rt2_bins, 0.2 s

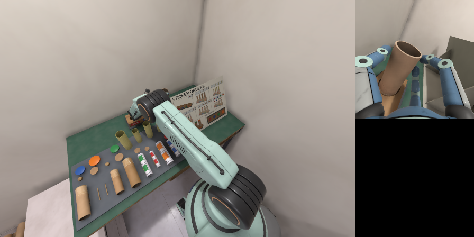R 633 -137 149, 17 -99 1, -99 -17 -2, 51, tips 0 -63 147, 16 11 146, -15 11 145. Base. Camera 34 168 700, 53 -35 -77, -56 -83 0

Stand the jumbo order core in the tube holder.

0 128 128 128 128 128 128 147 128 125 128 130 129 128 127 128 128 128 128 128
